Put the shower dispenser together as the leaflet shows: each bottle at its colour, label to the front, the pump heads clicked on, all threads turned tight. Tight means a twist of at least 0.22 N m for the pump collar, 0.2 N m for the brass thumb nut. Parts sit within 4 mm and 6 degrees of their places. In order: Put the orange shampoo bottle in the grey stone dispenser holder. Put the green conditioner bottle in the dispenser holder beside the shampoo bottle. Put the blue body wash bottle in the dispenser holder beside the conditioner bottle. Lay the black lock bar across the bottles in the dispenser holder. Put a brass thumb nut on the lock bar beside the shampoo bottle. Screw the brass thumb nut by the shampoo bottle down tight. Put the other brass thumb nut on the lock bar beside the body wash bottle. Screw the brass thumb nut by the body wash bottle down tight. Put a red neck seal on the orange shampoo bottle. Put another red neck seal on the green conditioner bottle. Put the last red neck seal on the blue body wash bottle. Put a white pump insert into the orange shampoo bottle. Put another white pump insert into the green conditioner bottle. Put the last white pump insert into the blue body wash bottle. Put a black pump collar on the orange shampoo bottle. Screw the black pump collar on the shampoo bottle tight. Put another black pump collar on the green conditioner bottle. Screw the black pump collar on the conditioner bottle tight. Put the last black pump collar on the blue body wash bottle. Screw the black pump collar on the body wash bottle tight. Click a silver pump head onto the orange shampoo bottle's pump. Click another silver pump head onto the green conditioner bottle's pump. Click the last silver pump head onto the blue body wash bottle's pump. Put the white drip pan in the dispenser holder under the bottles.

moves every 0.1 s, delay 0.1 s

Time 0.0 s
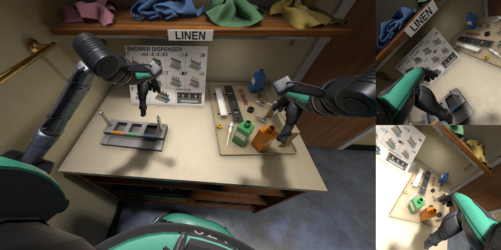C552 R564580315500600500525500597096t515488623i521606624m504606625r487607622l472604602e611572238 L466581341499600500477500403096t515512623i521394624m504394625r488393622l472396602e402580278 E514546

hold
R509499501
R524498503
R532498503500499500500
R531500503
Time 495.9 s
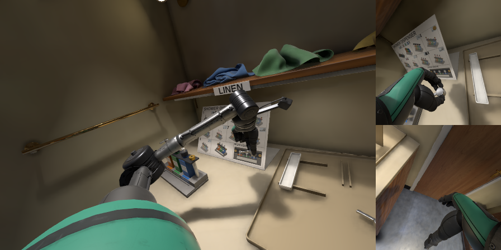C516 R592587208500600500592500540096t515488623i521606624m504606625r487607622l472604602e554583127 L531569373501600500495500400016t515468624i524437625m506437625r490457556l478458551e447545344 E567509

L442481532500470501500
L442480533500471501500
L442481533500472501500e481485491
L442481533499473501500
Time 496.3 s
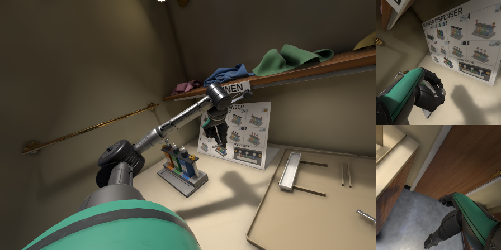C516 R592587208500600500592500540096t515488623i521606624m504606625r487607622l472604602e554583127 L510562384500600500530500405016t515468624i524437625m506437625r490457556l478458551e437537340 E567509

L443481533500475501500
L443482533500476501500
L443482533500478500500e489480490
L443484534499480500500e490469487
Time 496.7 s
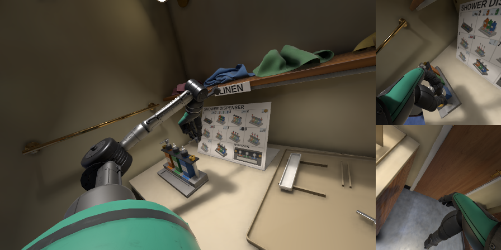C516 R592587208500600500592500540096t515488623i521606624m504606625r487607622l472604602e554583127 L484554399500600499564499423016t515468624i524437625m506437625r490457556l478458551e432532336 E567509

L446488533500484501500e492463485
L451496530501489501500e494468485
L461506523501494500500e495481490
L476515515e495495494
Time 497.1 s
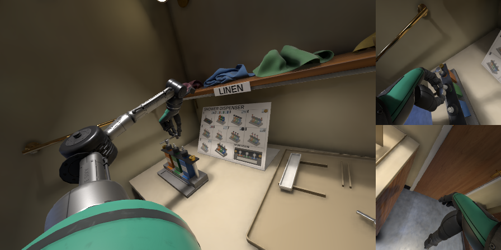C516 R592587208500600500592500540096t515488623i521606624m504606625r487607622l472604602e554584127 L466552410500600499576500435016t515468624i524437625m506437625r490457556l478458551e429520331 E567509

L490516507
L497510502
hold
hold
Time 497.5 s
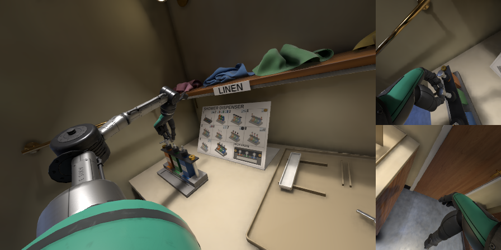C516 R592587208500600500592500540096t515488623i521606624m504606625r487607622l472604602e554583127 L461556413500600500576500435016t515468624i524437625m506437625r490457556l478458551e428520330 E567509

L500500500
hold
L502502500500502501500
L504503499500504501500
L503504499500504500500
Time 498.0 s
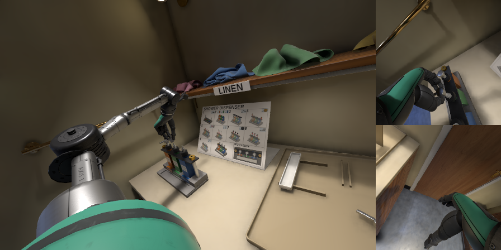C516 R592587208500600500592500540096t515488623i521606624m504606625r487607622l472604602e554583127 L462557413499600500574500433016t515468624i524437625m506437625r490457556l478458551e428520330 E567509

L501504500
L500505500
L500506500
L500507500
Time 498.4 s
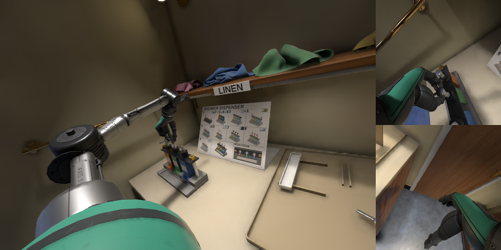C516 R592587208500600500592500540096t515488623i521606624m504606625r487607622l472604602e554583127 L463558413500600500573500432016t515468624i524437625m506437625r490457556l478458551e427520330 E567509

L500499500
hold
hold
hold
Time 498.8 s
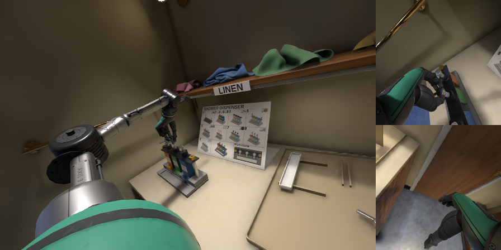C516 R592587208500600500592500540096t515488623i521606624m504606625r487607622l472604602e554583127 L462558413500600500573500432016t515468624i524437625m506437625r490457556l478458551e427520330 E567509

hold
hold
hold
L501500501
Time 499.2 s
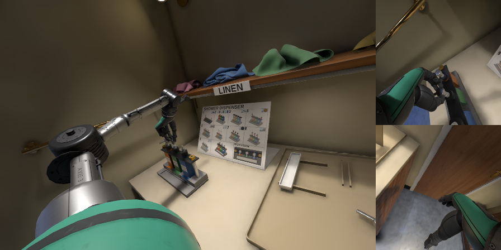C516 R592587208500600500592500540096t515488623i521606624m504606625r487607622l472604602e554583127 L463558413500600500573500432016t515468624i524437625m506437625r490457556l478458551e427520330 E567509

L502500501
L501500501
L499501501
L498501500
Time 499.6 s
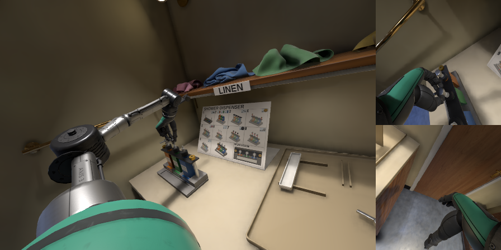C516 R592587208500600500592500540096t515488623i521606624m504606625r487607622l472604602e554583127 L463558413500600500573500432016t515468624i524437625m506436625r490457556l478458551e427520330 E567509

hold
L498500499
L499500498
L500501498
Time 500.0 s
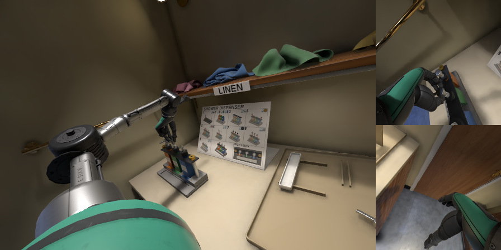C516 R592587208500600500592500540096t515488623i521606624m504606625r487607622l472604602e554583127 L462559413500600500573500432016t515468624i524437625m506436625r490457556l478458551e427520330 E567509

L501501498
L502500499
L502500500
L502500501
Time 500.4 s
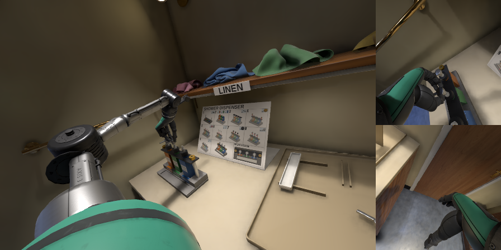C516 R592587208500600500592500540096t515488623i521606624m504606625r487607622l472604602e554583127 L463559413500600500573500432016t515468624i524437625m506436625r490457556l478458551e427520330 E567509

L501500502
L500501501
L499500500
hold
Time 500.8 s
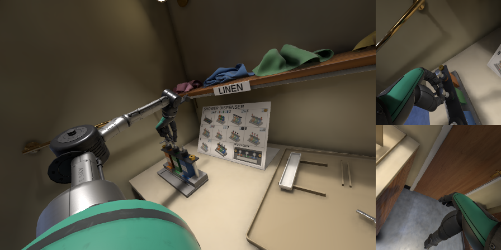C516 R592587208500600500592500540096t515488623i521606624m504606625r487607622l472604602e554583127 L463559413500600500573500432016t515468624i524437625m506436625r490457556l478458551e427520330 E567509

hold
L500501500
L500503500
L500505500
L500506500
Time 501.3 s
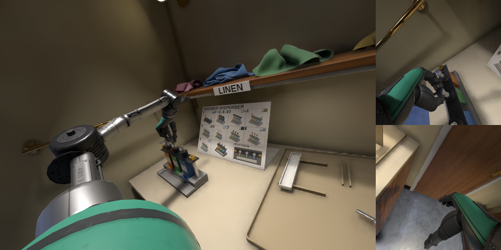C516 R592587208500600500592500540096t515488623i521606624m504606625r487607622l472604602e554583127 L463559413500600500573500432016t515468624i524437625m506436625r490457556l478458551e427520330 E567509

L500500500
hold
hold
hold
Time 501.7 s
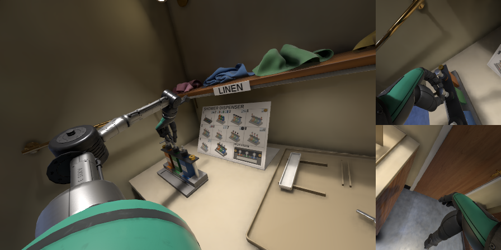C516 R592587208500600500592500540096t515488623i521606624m504606625r487607622l472604602e554583127 L463559413500600500573500432016t515468624i524437625m506436625r490457556l478458551e427520330 E567509

hold
hold
Lt504472489i497514495m499515493
L500501500t504470487i497515494m499517492
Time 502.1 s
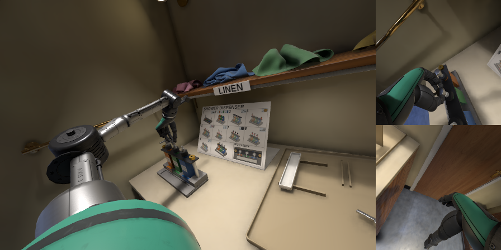C516 R592587208500600500592500540096t515488623i521606624m504606625r487607622l472604602e554583127 L463559413500600500573500432016t515468624i524437625m506437625r490457556l478458551e427520330 E567509

L500504500t504469486i497516494
L500506499
L500508500
L500509500
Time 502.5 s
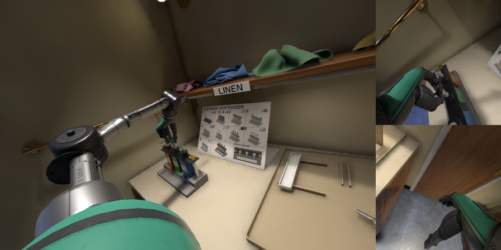C516 R592587208500600500592500540096t515488623i521606624m504606625r487607622l472604602e554583127 L463560413500600500573500432016t515468624i523437625m506437625r490457556l478458551e427520330 E567509

L500511500
L500512500
hold
L500508501
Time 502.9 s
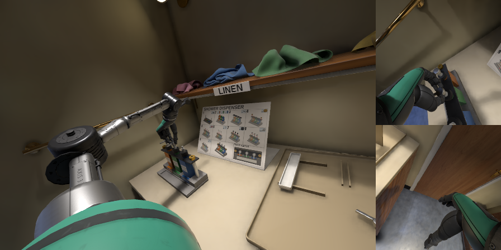C516 R592587208500600500592500540096t515488623i521606624m504606625r487607622l472604602e554583128 L462561413500600501573501432016t515469624i523438625m506437624r490457556l478458551e426521330 E567509

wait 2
L500505501
L500502501
L500501501
hold
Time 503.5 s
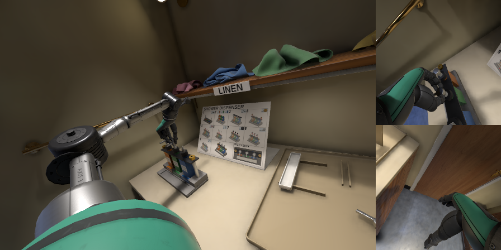C516 R592587208500600500592500540096t515488623i521606624m504606625r487607622l472604602e554583127 L462561413500600500573500432016t515469624i523438625m506437624r490457556l478458551e426521330 E567509

hold
L500500500
L500499500
Lt502472488i498514495m499514494
Lt501478492i499510497m500511496
Lm500511496
hold
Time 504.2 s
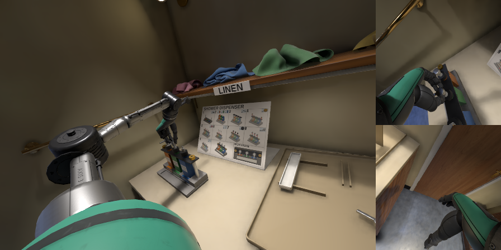C516 R592587208500600500592500540096t515488623i521606624m504606625r487607622l472604602e554583127 L463561413500600500573500432017t515469624i524437625m507437625r490457556l478458551e427521330 E567509

hold
L500499500
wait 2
L500498500
L500497500
Lt501476491i498511496m499512495
Lt502473489i498513495m499514494
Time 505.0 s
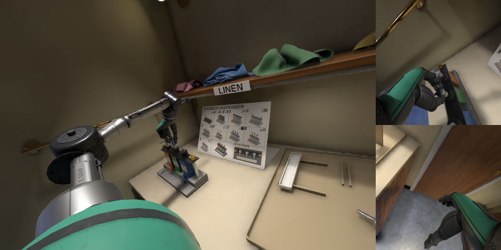C516 R592587208500600500592500540096t515488623i521606624m504606625r487607622l472604602e554583127 L463561413500600499573500432017t515469624i524438625m506437625r490457556l478458551e427521330 E567509

Lt502470487i498515495m499515493
Lt503468486i498515494m499516492
hold
L500499499500503500500
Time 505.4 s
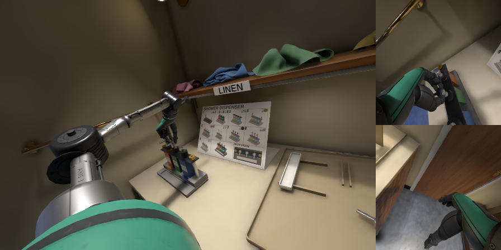C516 R592587208500600500592500540096t515488623i521606624m504606625r487607622l472604602e554583127 L463561413500600500573500432016t514469624i524438625m505438624r490457556l478458551e427521330 E567509

L500500499500507500500
L499501499500508500500
L499501499500505500500
hold
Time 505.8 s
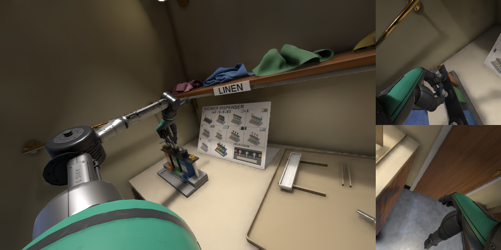C516 R592587208500600500592500540096t515488623i521606624m504606625r487607622l472604602e554583127 L463561413500600500568500426015t514469624i524438625m505438624r490457556l478458551e425520328 E567509

L500500500500498500500
L500500500500497500500
hold
hold
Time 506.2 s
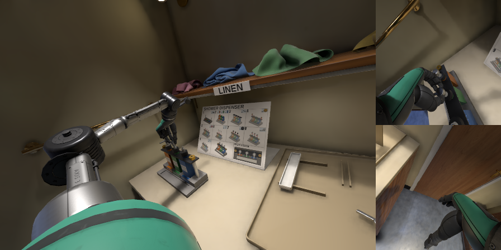C516 R592587208500600500592500540096t515488623i521606624m504606625r487607622l472604602e554583127 L463561413500600500569500428015t514468624i524438624m505438624r490457556l478458551e425520329 E567509

Lt502476491i497511496m500512495
Lt501491498i499504499m500504499
Lt500501500i500499500m500499500
Lt500501500i501499500m500499500
Lt500501500i500498500m500498500
Lt500502500i500498500m500498500
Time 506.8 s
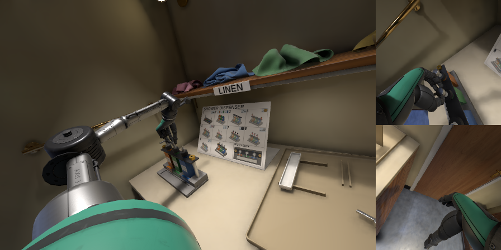C516 R592587208500600500592500540096t515488623i521606624m504606625r487607622l472604602e554583127 L463561413500600500569500428020t514471624i524436625m505435625r490457556l478458551e425520329 E567509

L500500500t500505500i500495500m500495500r500501501l500501501
Lt501505500i500495500m501495500r500501502
Lt501503500i500497500m501498500r500502506l500501504
Lr500501504l500501504
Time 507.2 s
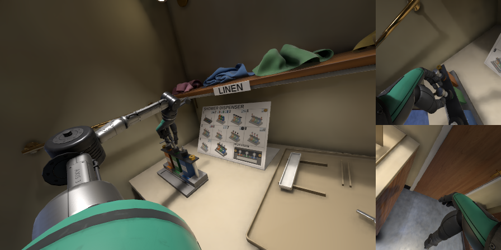C516 R592587208500600500592500540096t515488623i521606624m504606625r487607622l472604602e554583127 L463561413500600500569500428030t515476624i524431625m505430625r490458558l478459552e425520329 E567509

Lm501500500r500501507l501501506
Lr500501505
Lr500501503l501501504
Lr500500502l500500502
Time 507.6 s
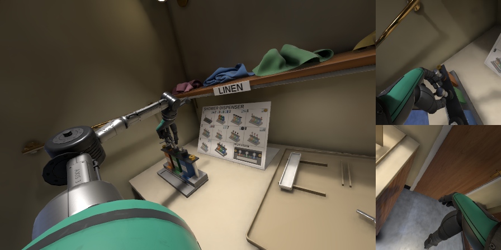C516 R592587208500600500592500540096t515488623i521606624m504606625r487607622l472604602e554583127 L463561413500600500569500428030t515476624i524431625m506431625r490460566l479461559e425520329 E567509

Lr500500501l500500501
hold
L501493499t500503500i499497500m500497500
L502483498500501500500
L509476491500504500500
L521478479501507500500
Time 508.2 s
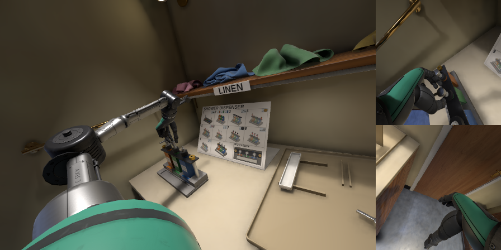C516 R592587208500600500592500540096t515488623i521606624m504606625r487607622l472604602e554583127 L464556412500600500568500426035t515479624i523428625m506428625r490460566l479461559e426519329 E567509

L534485467501511499500
L543494459501514499500
L547502456501516498500
L549508456501518498500
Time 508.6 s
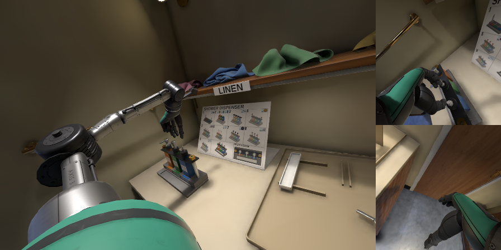C516 R592587208500600500592500540096t515488623i521606624m504606625r487607622l472604602e554583127 L478552399500600502556501417036t515479624i523428625m506428625r490460566l479461559e423518326 E567509

L549512457500520498500
L549514457500522497500
L549516457500523497500
L550517458500524497500
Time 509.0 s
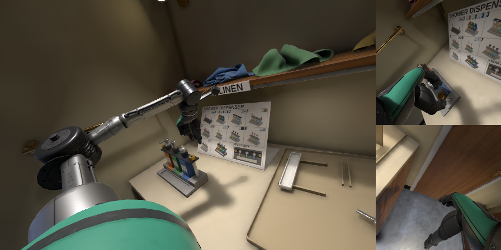C516 R592587208500600500592500540096t515488623i521606624m504606625r487607622l472604602e554583127 L497557382504600502530501405036t515479624i523428625m506428625r490460566l479461559e423521328 E567509

L550518458499524497500
L550518459499524497500
L550518459499525496500
L550519460499525496500
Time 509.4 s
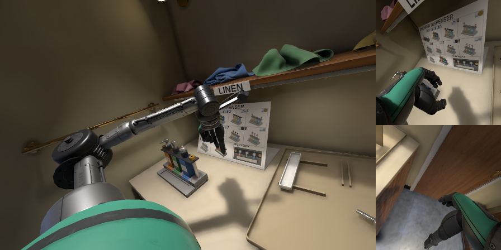C516 R592587208500600500592500540096t515488623i521606624m504606625r487607622l472604602e554583127 L520565363508600500493500400036t515479624i523428625m506428625r490460566l479461559e429526334 E567509

L549519460499525497500
L549519460499524497500
L549520460499523497500
L550520461499523496500
